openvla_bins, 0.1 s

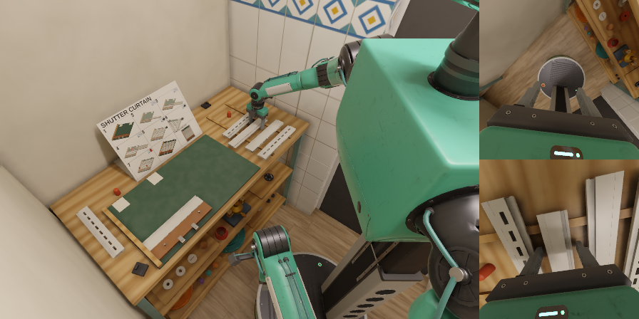R 92 -193 1444, 1 66 75, 77 48 -42, 67. L 74 335 787, 0 66 75, 0 -75 66, 74. Base. Camera 980, 0 -66 -75

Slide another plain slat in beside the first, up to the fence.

128 128 128 128 128 128 64 128 128 128 128 128 128 171 128 128 128
